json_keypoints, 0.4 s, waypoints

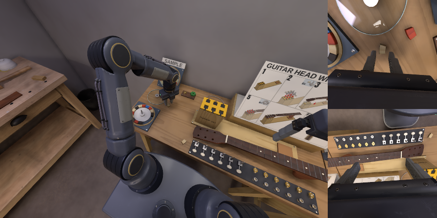R 297 -266 323, 0 0 -100, 0 100 0, 110. L 477 213 43, 0 0 -100, 80 -59 0, 30. Base. Camera 37 32 649, 51 25 -82, 44 -90 0
{"right": {"points": [297.6, -266.1, 443.4, 297.3, -331.2, 323.4, 297.3, -201.2, 323.3]}, "left": {"points": [477.2, 213.7, 162.9, 497.3, 198.4, 43.0, 457.4, 227.9, 42.8]}, "base": [0.0, 0.0, 0.000]}

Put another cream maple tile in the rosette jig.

{"right": {"points": [297.5, -266.2, 443.4, 297.2, -331.3, 323.4, 297.2, -201.3, 323.3]}, "left": {"points": [478.3, 215.2, 143.1, 497.8, 199.5, 23.2, 458.7, 229.9, 23.1]}, "base": [0.0, -0.2, 0.000]}
